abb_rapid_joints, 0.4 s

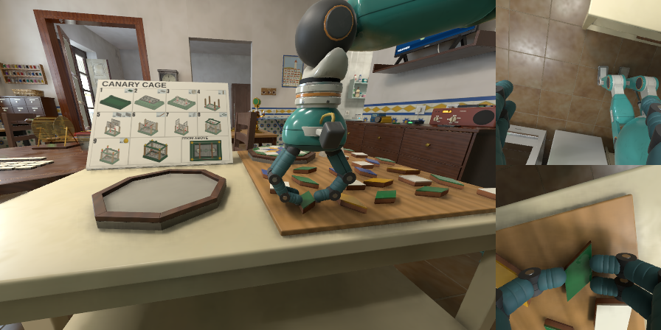R joints 111 80 -88 131 89 -74 7, 400 -205 18, 0 0 -100, 36 93 0, 21, tips 0 -20 129, 12 18 130, -12 18 130. L joints 145 119 -77 131 -53 113 -40, 289 357 268, 0 0 -100, 0 -100 0, 126, tips 0 75 145, 12 -74 147, -12 -74 147. Torso joints 366. Base. Head -19 16. Camera 181 -30 155, 91 -31 -27, -32 -95 0
T_ROB_R: MoveAbsJ [111.2,79.9,-88.5,131.1,89.1,-73.9,6.9], vmax, fine, tool0;
T_ROB_R: g_MoveTo 20.7;
T_ROB_R: Set_thumb [0.0,-19.8,128.9];
T_ROB_R: Set_index [11.5,18.0,130.1];
T_ROB_R: Set_middle [-11.5,18.0,130.3];
T_ROB_L: MoveAbsJ [145.3,118.7,-76.8,130.5,-52.7,112.6,-40.0], vmax, fine, tool0;
T_ROB_L: g_MoveTo 126.1;
T_ROB_L: Set_thumb [0.0,75.1,145.4];
T_ROB_L: Set_index [11.5,-74.0,146.6];
T_ROB_L: Set_middle [-11.5,-74.0,146.6];
Set_torso [366.1];
Set_base [0.0,0.0,0.0];
Set_head [-18.6,15.9];

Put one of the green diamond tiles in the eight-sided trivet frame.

T_ROB_R: MoveAbsJ [114.4,77.2,-86.0,129.3,93.3,-77.0,7.9], vmax, fine, tool0;
T_ROB_R: g_MoveTo 5.7;
T_ROB_R: Set_thumb [0.0,-14.6,126.9];
T_ROB_R: Set_index [11.5,14.0,129.3];
T_ROB_R: Set_middle [-11.5,13.1,128.5];
T_ROB_L: MoveAbsJ [145.3,118.7,-76.8,130.5,-52.7,112.6,-40.1], vmax, fine, tool0;
Set_base [0.1,0.0,0.0];
Set_head [-18.5,15.9];
